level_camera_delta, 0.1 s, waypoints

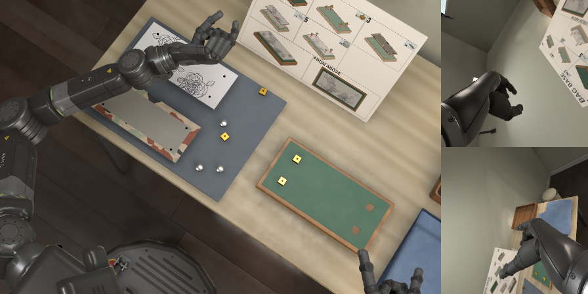R 294 974 62, 17 15 97, 88 42 -22, 72, tips 15 -12 123, 16 105 124, 6 44 75, -10 40 66, -21 39 60. L 29 1160 596, 56 -27 78, -79 13 60, 15, tips 15 -25 124, 15 -68 126, 7 -44 74, -10 -40 66, -21 -39 60. Base. Camera 1498, 1 97 26, 100 -1 0

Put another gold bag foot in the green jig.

R501501500500500500499t500500500i500500500m500499501r500500500l500500501 L532516481417517480501t500501501i501500500m500500500r500499499l500500500 B500499500
